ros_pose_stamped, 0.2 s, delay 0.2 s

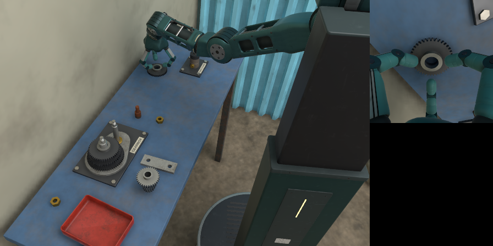R 424 493 28, 0 0 -100, -95 -31 0, 48, tips 0 -32 136, 28 16 136, -28 16 136. Base. Camera -676 301 897, 68 4 -74, 9 -100 3
pose: {position: {x: 0.4236, y: 0.4925, z: 0.0283}, orientation: {x: 0.810, y: -0.586, z: 0.001, w: 0.000}}
gripper: {position: 0.0479}
thumb: {thumb_x: 0.0000, thumb_y: -0.0321, thumb_z: 0.1360}
index: {index_x: 0.0279, index_y: 0.0161, index_z: 0.1364}
middle: {middle_x: -0.0281, middle_y: 0.0162, middle_z: 0.1360}
base: {forward: 0.0000, left: 0.0000, turn_left: 0.000}

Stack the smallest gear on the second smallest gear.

pose: {position: {x: 0.4217, y: 0.4931, z: 0.0056}, orientation: {x: 0.811, y: -0.586, z: 0.000, w: 0.000}}
gripper: {position: 0.0483}
thumb: {thumb_x: 0.0000, thumb_y: -0.0320, thumb_z: 0.1360}
index: {index_x: 0.0281, index_y: 0.0161, index_z: 0.1366}
middle: {middle_x: -0.0281, middle_y: 0.0163, middle_z: 0.1358}
